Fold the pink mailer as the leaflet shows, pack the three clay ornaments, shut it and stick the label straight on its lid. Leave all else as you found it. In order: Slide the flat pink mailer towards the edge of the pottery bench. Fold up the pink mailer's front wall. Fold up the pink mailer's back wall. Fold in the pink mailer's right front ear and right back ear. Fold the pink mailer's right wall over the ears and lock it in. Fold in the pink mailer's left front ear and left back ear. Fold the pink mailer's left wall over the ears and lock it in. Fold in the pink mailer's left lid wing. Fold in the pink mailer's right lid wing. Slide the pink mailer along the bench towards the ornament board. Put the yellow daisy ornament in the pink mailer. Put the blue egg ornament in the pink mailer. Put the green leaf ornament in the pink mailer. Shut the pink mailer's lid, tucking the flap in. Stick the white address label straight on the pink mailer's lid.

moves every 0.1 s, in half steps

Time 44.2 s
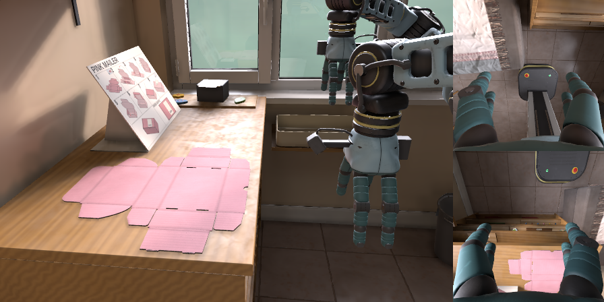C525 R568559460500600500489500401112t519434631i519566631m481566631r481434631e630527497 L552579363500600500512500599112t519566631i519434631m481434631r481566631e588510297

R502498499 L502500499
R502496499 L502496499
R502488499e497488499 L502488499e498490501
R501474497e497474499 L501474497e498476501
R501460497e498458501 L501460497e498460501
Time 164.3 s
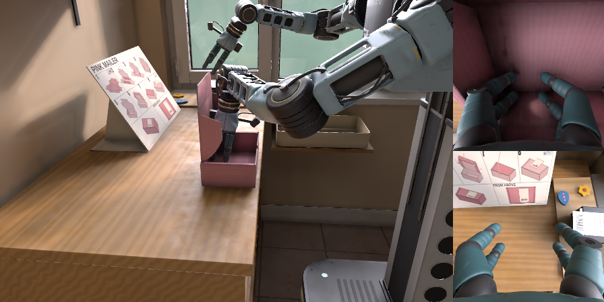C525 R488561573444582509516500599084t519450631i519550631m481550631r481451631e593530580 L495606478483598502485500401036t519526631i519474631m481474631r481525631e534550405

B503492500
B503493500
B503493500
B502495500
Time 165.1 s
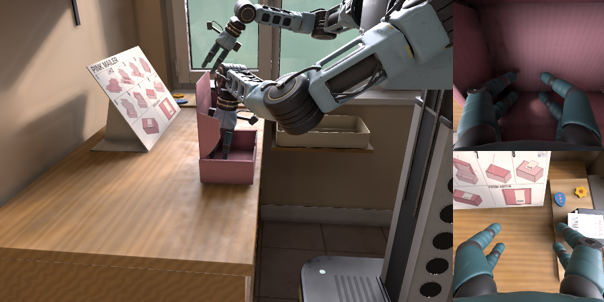C525 R487561576444582509516500599084t519450631i519550631m481550631r481451631e592530584 L495606481482598502485500401036t519526631i519474631m481474631r481525631e533550409

R502498498 B501497500
B502495500
B502494500
B503493500
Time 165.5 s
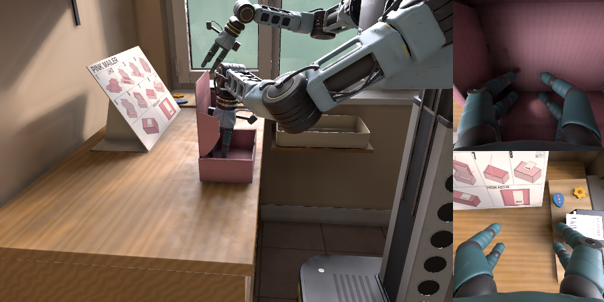C525 R487561579444582509516500599084t519450631i519550631m481550631r481451631e592530586 L494606484483598502485500401036t519526631i519474631m481474631r481525631e532550411

B503491501
B504490501
B504490501
B504490500
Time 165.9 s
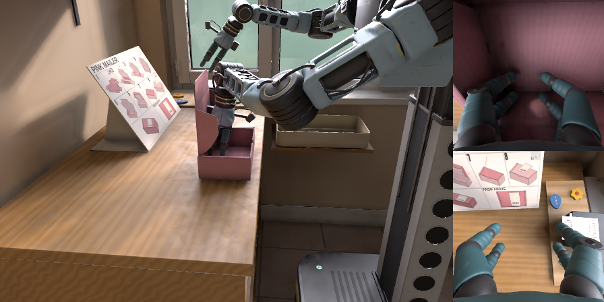C525 R485561582444582509516500599084t519450631i519550631m481550631r481451631e591530590 L493606488483598502485500401036t519526631i519474631m481474631r481525631e532550415

B503490500
B503491500
B503491500
B503492500
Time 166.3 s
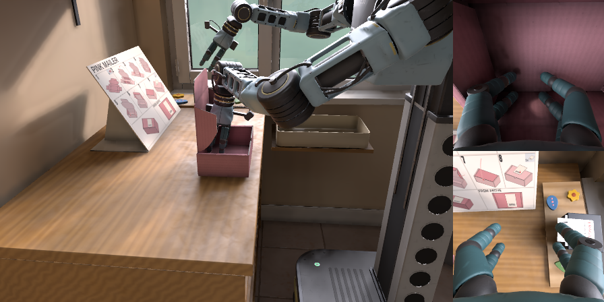C525 R485561586444582509516500599084t519450631i519550631m481550631r481451631e590530594 L492606491483598502485500401036t519526631i519474631m481474631r481525631e531550419

B503492501
B503494501
B502495500
B501497500
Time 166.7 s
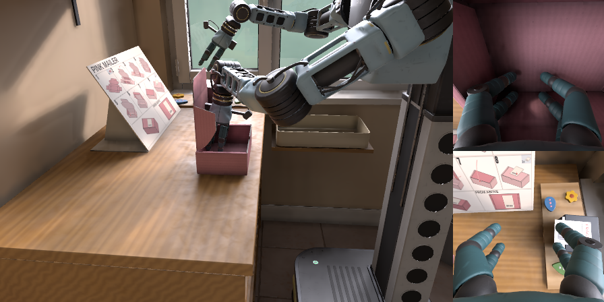C525 R484561589444582509515500599084t519450631i519550631m481550631r481451631e589530596 L491606494483598502485500401036t519526631i519474631m481474631r481525631e530550421

hold
hold
B501498500
B501496500
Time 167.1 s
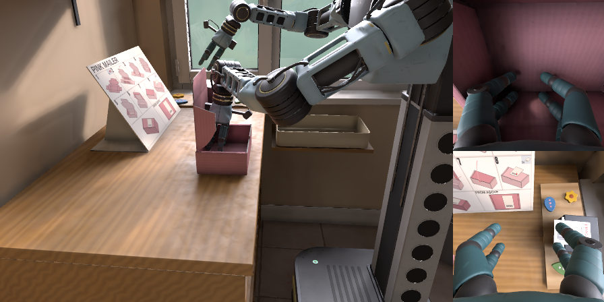C525 R484561589444582509515500599084t519450631i519550631m481550631r481451631e589530597 L491606494482598502485500401036t519526631i519474631m481474631r481525631e530550422

B502495500
B502494500
B503493500
B503491500
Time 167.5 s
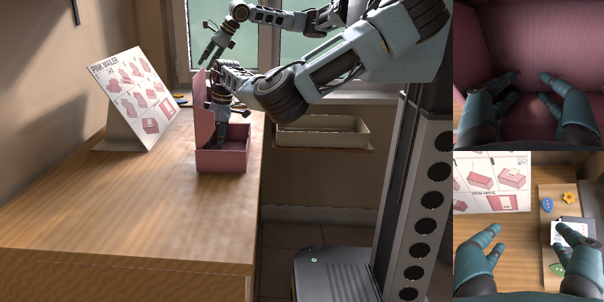C525 R483561592444582509515500599084t519450631i519550631m481550631r481451631e588530600 L491606497483598502485500401036t519526631i519474631m481474631r481525631e529550424

B504491500
B504490500
B504490501
B504490501
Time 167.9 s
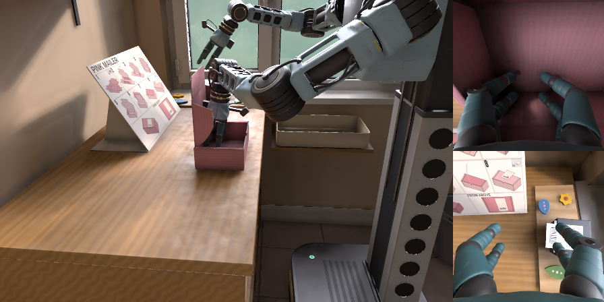C525 R481561596444582509515500599084t519450631i519550631m481550631r481451631e587530604 L489606501483598502486500401036t519526631i519474631m481474631r481525631e528550429

B503490500
B503491500
B503492500
B503493501
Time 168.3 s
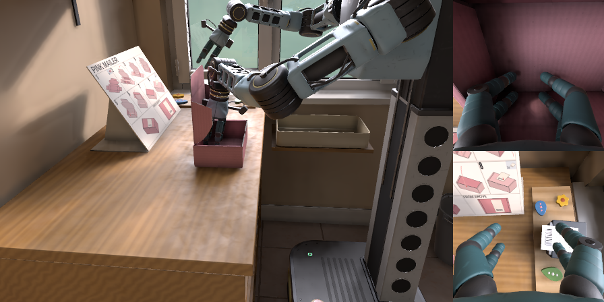C525 R481561600444582509515500599084t519450631i519550631m481550631r481451631e586530608 L489606505482598502486500401036t519526631i519474631m481474631r481525631e527550432

B502494500
B502495500
hold
B501498500
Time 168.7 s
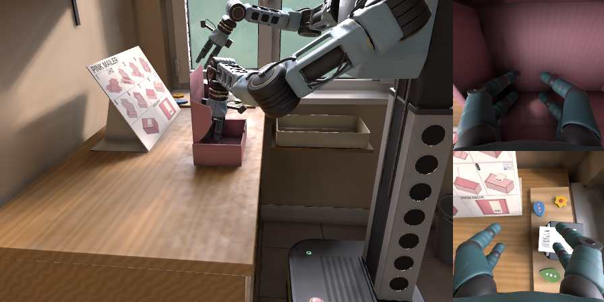C525 R480561602444582509515500599084t519450631i519550631m481550631r481451631e585530610 L488606507483598502486500401036t519526631i519474631m481474631r481525631e527550434

hold
B501498500
B501497501
B502495501
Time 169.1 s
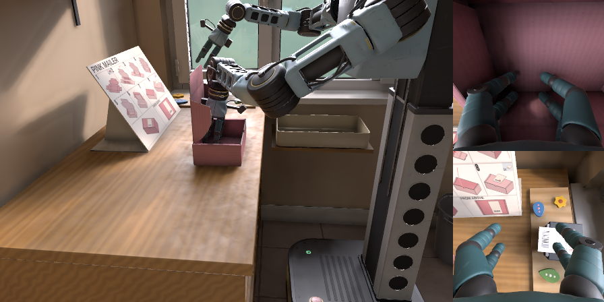C525 R480561602444582509515500599084t519450631i519550631m481550631r481451631e585530611 L488606507483598502486500401036t519526631i519474631m481474631r481525631e527550435

B502493500
B503492500
B503491500
B504491500
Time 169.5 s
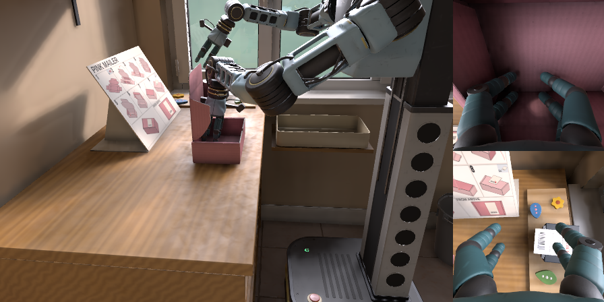C525 R479561606444582509515500599084t519450631i519550631m481550631r481451631e584530614 L487606511483598502486500401036t519526631i519474631m481474631r481525631e526550438

B504490500
B504490501
B503490501
B503491500
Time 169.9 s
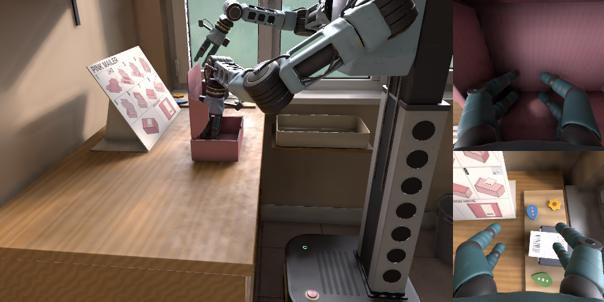C525 R478561610444582509515500599084t519450631i519550631m481550631r481451631e583530618 L486606515483598502486500401036t519526631i519474631m481474631r481525631e525550442

B503491500
B503492500
B503493501
B502494500
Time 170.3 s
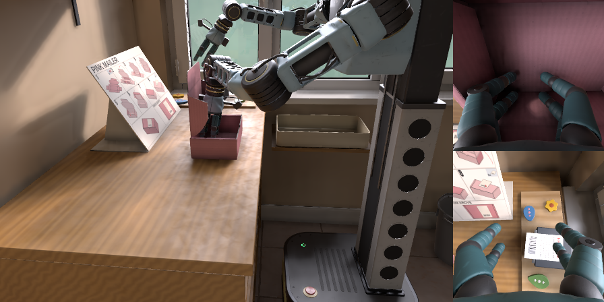C525 R477561613444582509515500599084t519450631i519550631m481550631r481451631e582530621 L485606518483598502486500401036t519526631i519474631m481474631r481525631e524550446

B502495500
hold
hold
B500499500
